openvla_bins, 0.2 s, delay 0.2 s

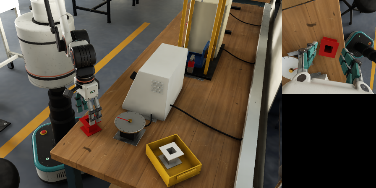R -203 75 1034, -4 80 60, -64 -48 60, 80. Camera 1619, 4 -80 -60

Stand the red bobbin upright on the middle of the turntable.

128 134 132 128 128 128 130
